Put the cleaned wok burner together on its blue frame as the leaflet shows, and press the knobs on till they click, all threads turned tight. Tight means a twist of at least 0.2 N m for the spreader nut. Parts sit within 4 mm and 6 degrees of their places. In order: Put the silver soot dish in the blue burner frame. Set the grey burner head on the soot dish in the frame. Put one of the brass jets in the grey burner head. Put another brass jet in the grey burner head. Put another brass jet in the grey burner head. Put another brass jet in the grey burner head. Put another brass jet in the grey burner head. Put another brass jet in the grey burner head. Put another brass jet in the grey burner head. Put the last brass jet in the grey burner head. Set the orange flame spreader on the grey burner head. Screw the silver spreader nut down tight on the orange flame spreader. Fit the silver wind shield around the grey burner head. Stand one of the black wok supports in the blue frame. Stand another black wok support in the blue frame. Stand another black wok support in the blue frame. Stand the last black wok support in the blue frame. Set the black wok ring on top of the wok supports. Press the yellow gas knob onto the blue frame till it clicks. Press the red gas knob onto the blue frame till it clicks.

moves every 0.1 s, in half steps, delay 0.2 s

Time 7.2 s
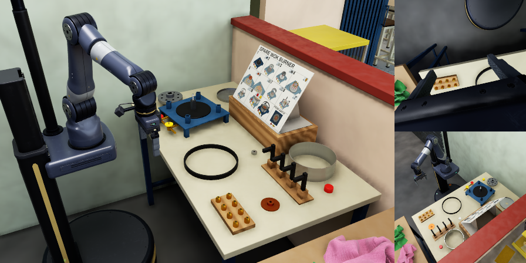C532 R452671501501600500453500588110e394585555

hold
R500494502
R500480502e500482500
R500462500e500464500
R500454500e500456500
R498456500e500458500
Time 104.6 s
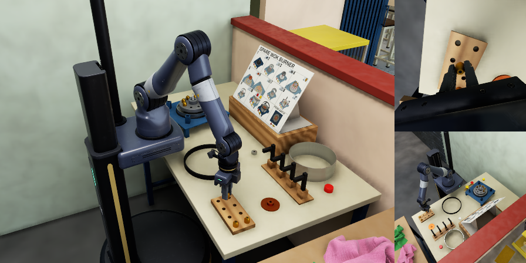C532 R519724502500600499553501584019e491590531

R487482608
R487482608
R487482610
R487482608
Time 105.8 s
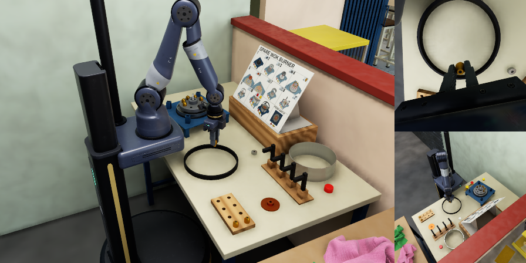C532 R510713573500600499553501584019e483574575

R489482610
R489482610500500500500
R489482612
R489484612502500500500
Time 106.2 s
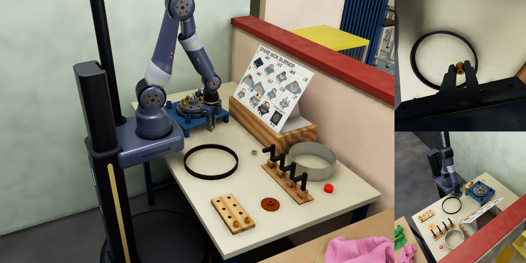C532 R507709599500600499553501585019e477573587

R489484610
R489482610
R491482610
R491482610502500500500
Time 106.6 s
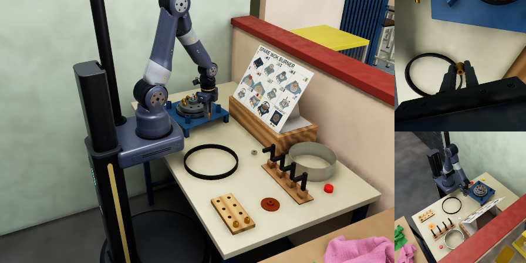C532 R504705620500600499553501585019e473573597

R489484612
R489488610
R489496608
R489512598
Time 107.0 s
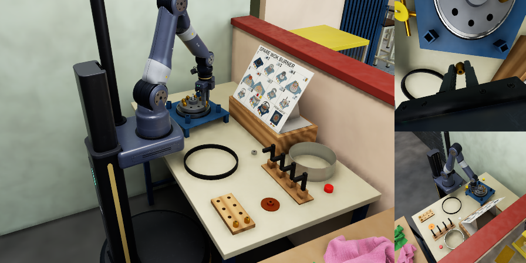C532 R502702644500600499553500585019e471576607

R492528584
R496536550
R500536518
R502522502
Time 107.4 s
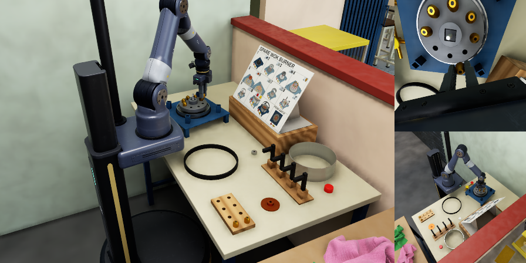C532 R499706664500600499553501585019e473583620

hold
R500498498
hold
hold
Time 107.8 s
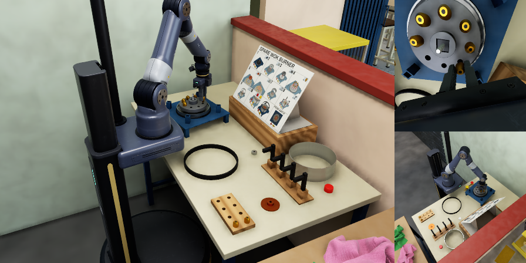C532 R500710665500600500553500585019e474584621

hold
R500498496
R500498494
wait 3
R498504500
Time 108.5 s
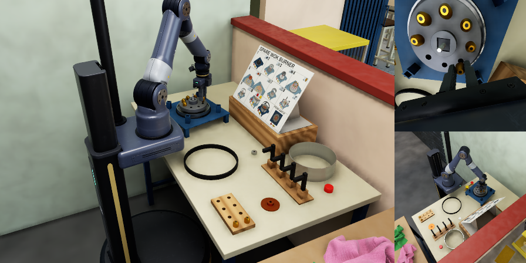C532 R500710665500600500553500585019e474584621

R498510502
R498512502
R498512500
R498512498
R500512498
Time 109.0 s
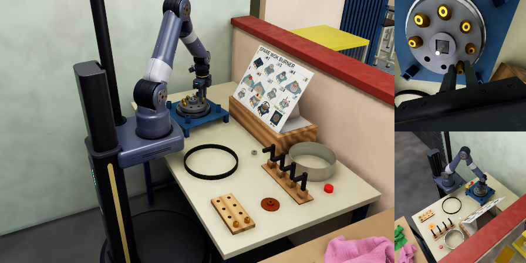C532 R499712665500600500553500585019e475586623

R500510498
R500510498
hold
hold
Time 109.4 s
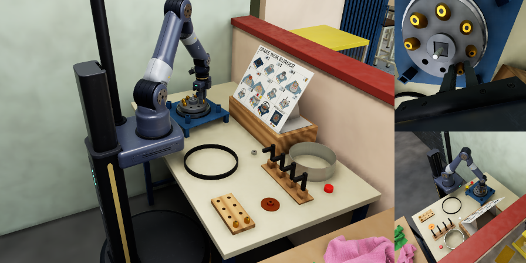C532 R499715666500600500553500585019e476587625

hold
R500500498500500500510
R500500498500500500507
hold
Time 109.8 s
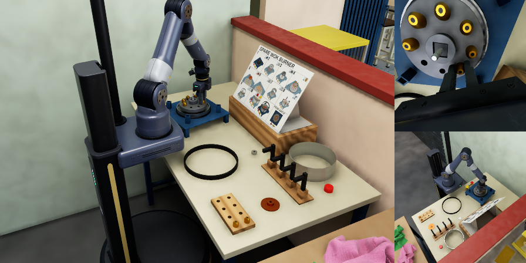C532 R499716666500600500553500585026e476587625

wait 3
R500478498
R500456494
R502442482
R506442464500502500500
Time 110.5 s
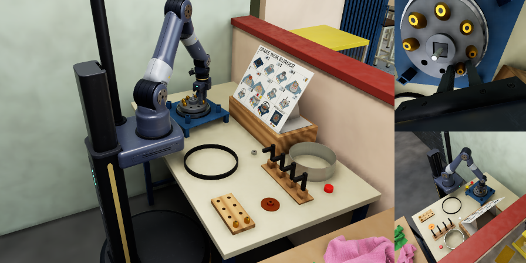C532 R499711665500600500553500585026e474585622

R512458434500504500500
R518476406500506500500
R521494392500506500500
R521504390500506500500
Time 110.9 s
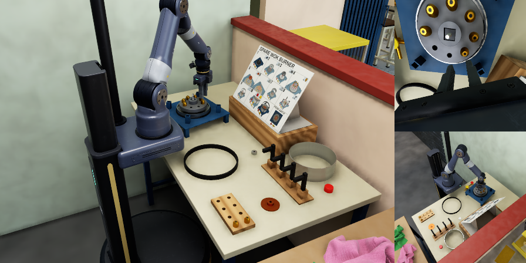C532 R502702652500600500556500583026e472577610

R521510390498506500500
R521512392498506500500
R519512394500504500500
R519512392500504500503
